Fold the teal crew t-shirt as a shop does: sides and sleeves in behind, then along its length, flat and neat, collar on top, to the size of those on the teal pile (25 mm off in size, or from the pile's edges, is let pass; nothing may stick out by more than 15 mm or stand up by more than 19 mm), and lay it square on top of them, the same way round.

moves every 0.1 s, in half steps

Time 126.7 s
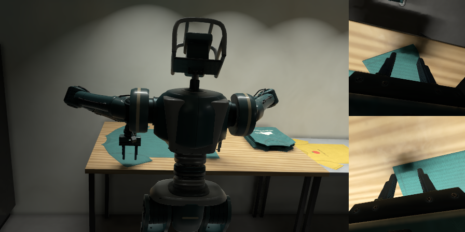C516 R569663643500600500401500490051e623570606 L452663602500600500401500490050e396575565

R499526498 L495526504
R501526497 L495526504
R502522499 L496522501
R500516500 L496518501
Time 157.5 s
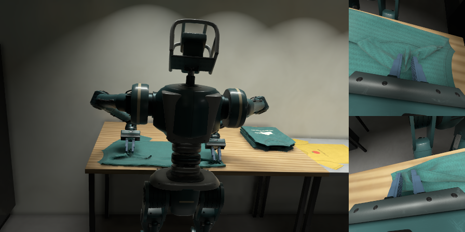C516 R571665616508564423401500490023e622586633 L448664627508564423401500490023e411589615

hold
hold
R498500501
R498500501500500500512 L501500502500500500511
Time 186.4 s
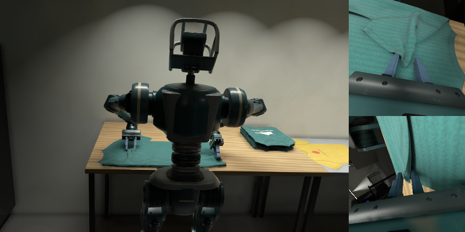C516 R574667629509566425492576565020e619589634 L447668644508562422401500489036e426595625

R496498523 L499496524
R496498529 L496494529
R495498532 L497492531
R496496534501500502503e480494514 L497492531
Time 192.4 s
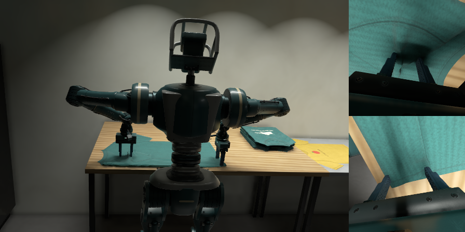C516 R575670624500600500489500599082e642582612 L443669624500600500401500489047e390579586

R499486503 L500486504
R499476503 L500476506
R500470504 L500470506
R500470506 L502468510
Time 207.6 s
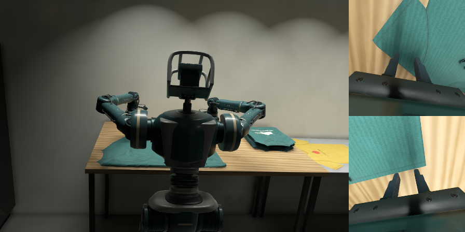C516 R568655691500600500490500599035e622594638 L441655697500600500511500401036e415598627

R498518527 L495514558
R498520522 L496516551
R498522518 L496518545
R499524515 L495522536
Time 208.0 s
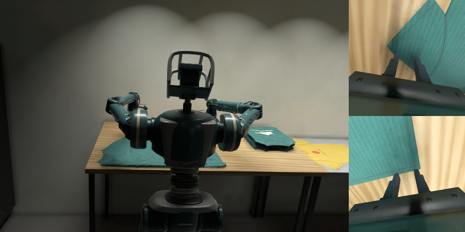C516 R567659696500600500490500599035e619597641 L440658708500600500511500401036e427601635

R499526513 L497526531
R498528511 L497530525
R499530509 L497530520
R500526506 L498528516
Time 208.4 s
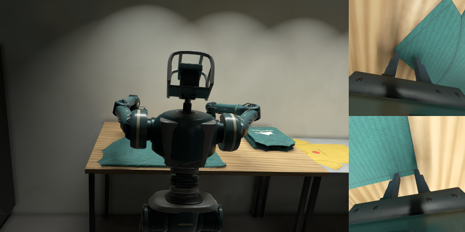C516 R567665698500600500490500599035e617599642 L439664713500600500511500401036e435606639

R500522504 L500524511
L500514504
R500504500
L500500500
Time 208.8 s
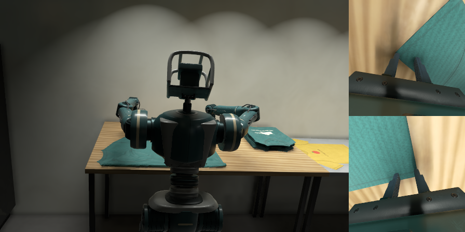C516 R567668698500600500490500599035e616601643 L439667715500600500511500401036e438608640

hold
hold
R500504500 L500504500
R500508500 L500506500
R503510501 L500510500
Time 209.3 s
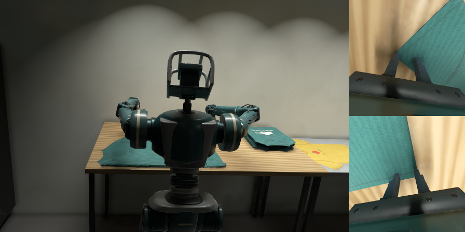C516 R567669698500600500490500599035e617601643 L439668715500600500511500401036e438608640

R503512501 L500512500
R503512501 L500512500
R502512499 L500510500
R502510499 L500510500
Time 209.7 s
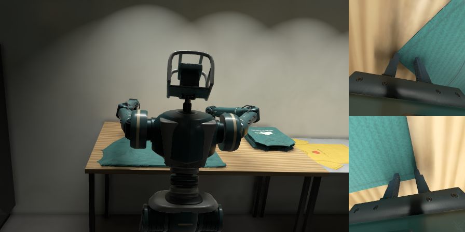C516 R568672699500600500490500599035e617602643 L439670715500600500511500401036e439610640

R502508499 L500508500
R503506501
hold
hold
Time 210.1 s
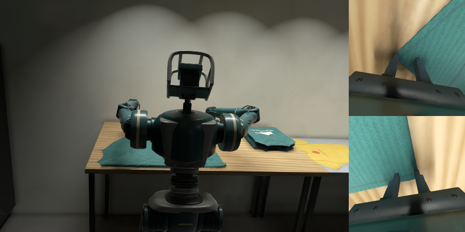C516 R568672699500600500490500599035e617603643 L439671715500600500511500401036e439610640

R502502499500500500497 L500506500500502500496
R501502497500500500492 L501506497500502500490
R500504496 L500504496500500500496
R499504498500500500497 L499504498500500500497
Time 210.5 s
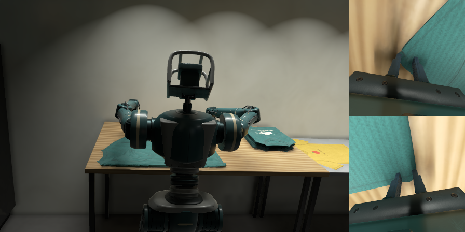C516 R568673698500600500490500599024e617603642 L439671714500600500510500401028e437610640

R501504497 L499506498
R501504497500500500497 L500506496500500500491
R500504496
R500504496500500500496 L499506498500498500497
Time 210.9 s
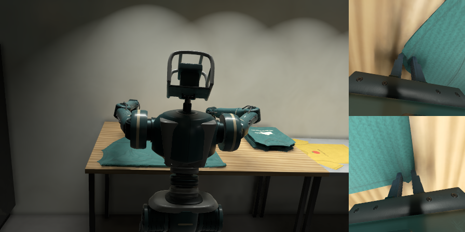C516 R568672697500600500490500599018e618603642 L440671714500600501510501400017e436609639

L500506496
R501504497500500500497 L500506496498500501497
R500504496 L500506496
R501504497499500498496 L500506496500500500496
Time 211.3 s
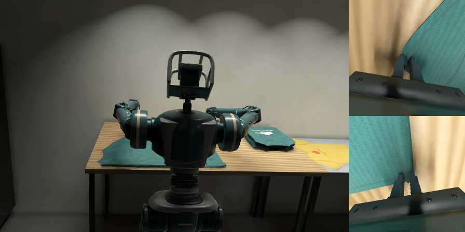C516 R568672696500600500490500599011e618603642 L440671713500600500510500401010e435609639

R500504496
R501504497500500500497 L499506496499500498497
R501504497 L500506496
R501506497500500500497 L500506496
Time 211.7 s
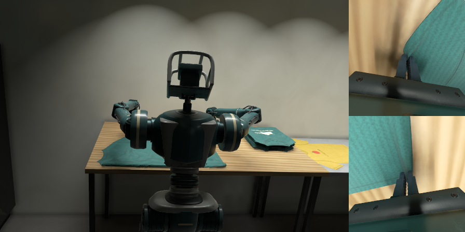C516 R568672696500600500490500599005e619602642 L440671712500600501510501401005e433609638

R500506496 L500506496498500501500
R500506496 L500506494
R500506496
R500506496 L500506496
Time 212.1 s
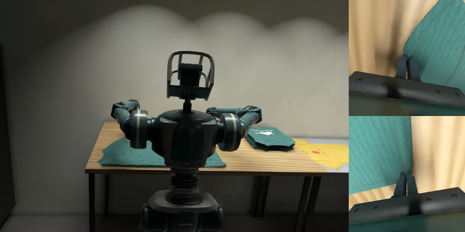C516 R568672695500600501490499599004e619602641 L440671712500600500510500401005e432609638

L500506496
R501506497
hold
hold
R501502497 L499502498
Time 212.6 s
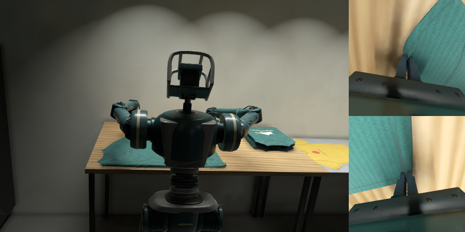C516 R568672695500600501490499599004e619602641 L440671711500600500510500401005e431608637

R501500497 L499496498
R502496499 L499490496
R500492500 L500484496
R500488500 L502480493
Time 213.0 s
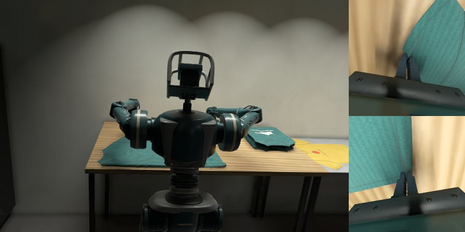C516 R568671695500600500490500599004e619602641 L440669710500600500510500401005e430607637

R499488498 L501474491
R501488497503500501500e503484497 L501468487502500499500
R501486497504500500500e508486493 L502462482504500500500
R502484493506500500500 L502454473506500500500
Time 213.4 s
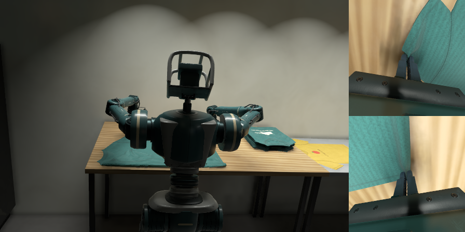C516 R569669694500600502490498599004e620600640 L440661707500600502510502401005e425603634

R503484490507500502500 L501446465506500500500
R504482488507500502500 L503440458507500502500e449460458
R503484486507500502500 L505440451507500502500e454458460
R502488484509500501500 L504444449506500500500
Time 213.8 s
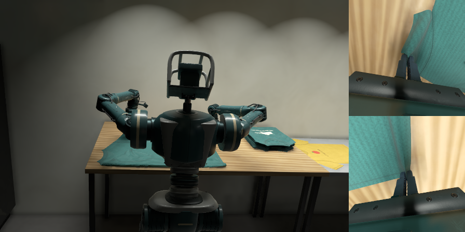C516 R569665691499600508490492599004e624598637 L441649698499600508510508401005e414595626

R503488486509500501500 L504450449508500499500
R504488488511500502500 L505454451513500499500
R504490488515500501500 L503460454516500502500
R504492488520500501500 L503464454518500502500
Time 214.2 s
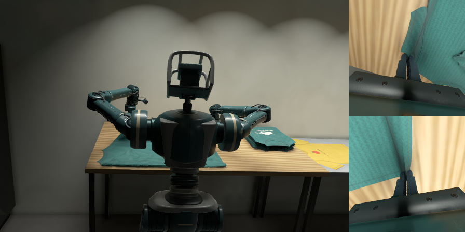C516 R570663689498598518490482598004e629598633 L442640688498598519510519402005e405591615

R503492486520500501500 L505466453518500502500
R503492486518500502500 L505468453516500502500
R503494486518500502500 L505470453515500501500
R504496488516500502500 L504474455515500501500
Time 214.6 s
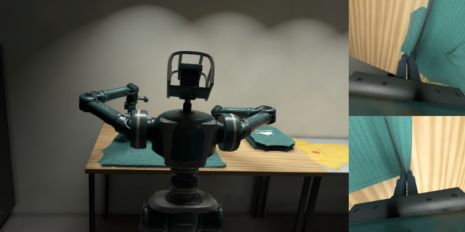C516 R571661686497595531490469595004e634598628 L443633677497595531510531405005e398590605

R503494486516500502500 L504476455515500501500
R503496486513500501500 L504480460513500501500
R501498487513500501500 L504484462511500502500
R500498489511500502500 L501488465509500501500
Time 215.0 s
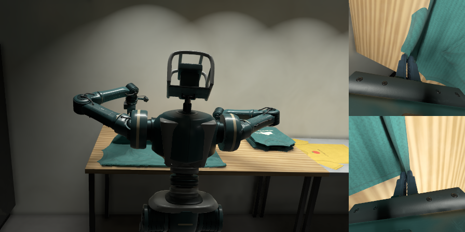C516 R571660683496591540491459591004e638599624 L444629669496591540509541409005e393591597

R501498491509500501500 L501490470509500501500
R502498495 L502494482
R501500497
hold
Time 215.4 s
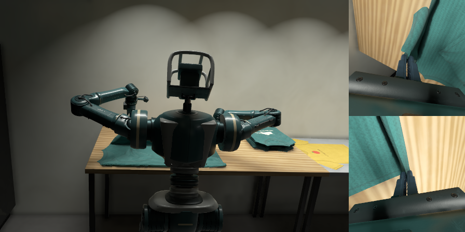C516 R571660682495590543491457590004e639599622 L444628666496590543509544411005e392592593

hold
hold
hold
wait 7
R501500502 L499500503 B499500500
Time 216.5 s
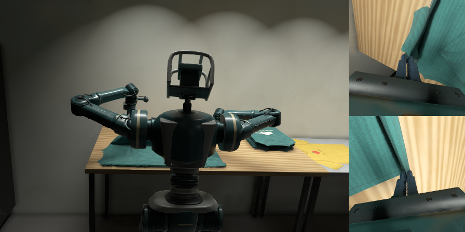C516 R571660682496590543491457590004e639599622 L444628666496590543509543410005e392592593

R500500506 L500500504 B498500500
R499500509 L500500506 B496500500
R499500509 L499500509 B495500500
R498500511 L499500513 B494500500
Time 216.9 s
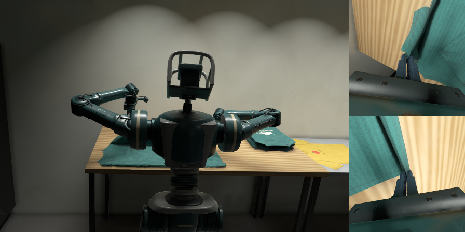C516 R571660682496590543491457590004e638599621 L444628666496590543509543410005e392592593

R499500513 L499498515 B493500500
R498500518 L498500518 B492500500
R499498520503500501500 L498498518e505490507 B491500500
R498498522 L497500520 B490500500
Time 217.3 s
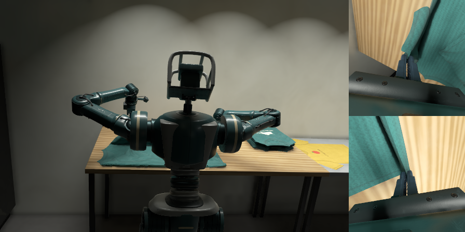C516 R571660682495590543491456590004e637599620 L444628666496590543509543410005e393591591

R499500524 L498498522 B489500500
R497500525e486492514 L497500525 B488500500
R498498527 L498500529 B487500500
R498498529 L498500529 B486500500
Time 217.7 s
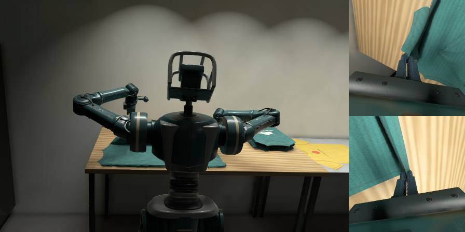C516 R571660683495590544491456589004e636598617 L444628667496590543509543410005e396590589

R498500529 L498500529 B485500500
R497500531 L497500531 B485500500
R496500534 L498500533 B484500500
R498500533 L498500533 B484500501
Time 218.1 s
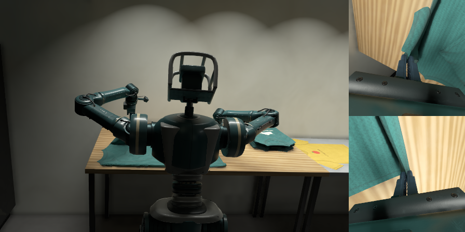C516 R571660683495590543491456590004e633598614 L444628667496590543509543410005e398590587

R498498533 L498498533 B483500501
R497498536 L497498536 B483500500
R497500536 L497500536 B483500500
R497500536 L497502536 B483500500
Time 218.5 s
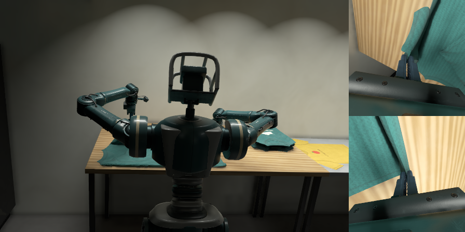C516 R571660683495590543491456589004e630599611 L444628667496590543510543410005e402589584

R497500536 L497500536 B483500500
R497498536 L497500536 B482500500
R497500536 L497500536 B482500500
R497500536 L496500534 B483500500
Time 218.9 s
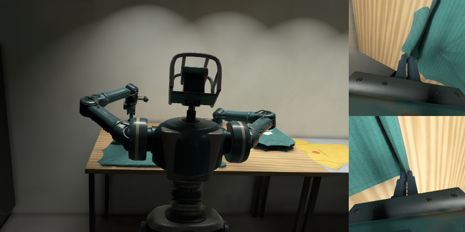C516 R571660683495590543491456590004e627599607 L444628667496590543510543410005e406589581

R497500536 L496498534 B483500500
R497498536 L497500536e518492519 B484500500
R498498533 L498500533 B484500500
R497498531 L497500531503500501500 B485500500
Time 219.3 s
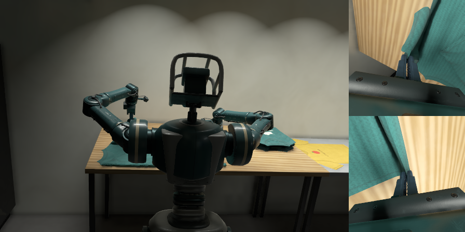C516 R571660684495590543491456590004e622600603 L444628667496590543509543410005e410588579

R496502529 L499500530 B485500500
R496500529 L498500529 B486500500
R498500529 L498500527 B486500500
R498498527 L497500525 B487500500
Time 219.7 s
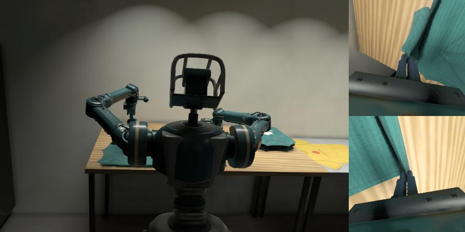C516 R571660684495590543491456590004e618601600 L444628667496590543509544411005e414589577

R498498522 L499498524 B488500500
R498500522 L498500522 B490500500
R499500520 L497500520 B491500500
R498500518 L498500518 B492500501
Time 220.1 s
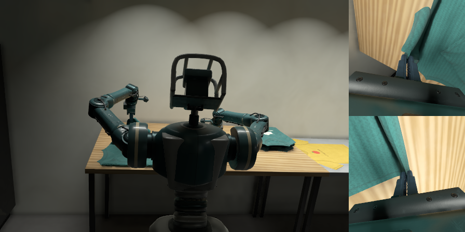C516 R571660684495590543491456589004e615602598 L443628668496590543509544411005e418589575

R499498515 L499500515 B492500501
R499500513 L498500511 B493500500
R498500511 L497500510 B495500499
R498500507 L499500509 B496500500
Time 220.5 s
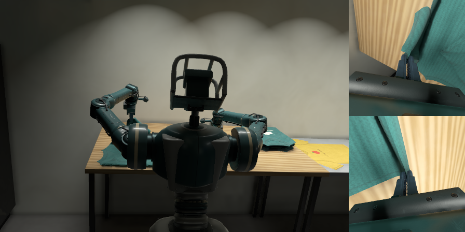C516 R571660684495590544491456589004e613602596 L443628667496590544509544411005e420589574

R500500504 L500500506
R499500503
hold
hold
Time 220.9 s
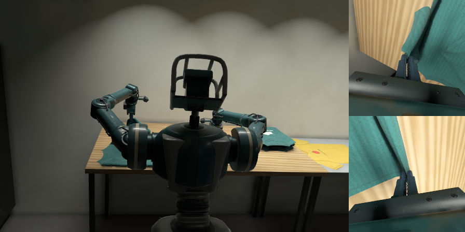C516 R570660684495590543490456589004e612602596 L443628667496590544509544411005e421589574

L498500501
hold
hold
hold
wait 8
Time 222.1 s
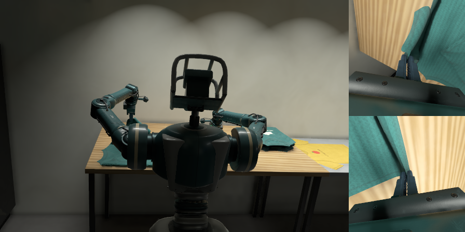C516 R571660684495590544490456589004e612602596 L443628667496590544509544411005e421589574

R500502496504500500500 L501502491504500500500
R503502490509500501500 L502506482509500501500
R504502488511500500500 L502510473511500502500
R504502488513500501500 L504512471513500501500
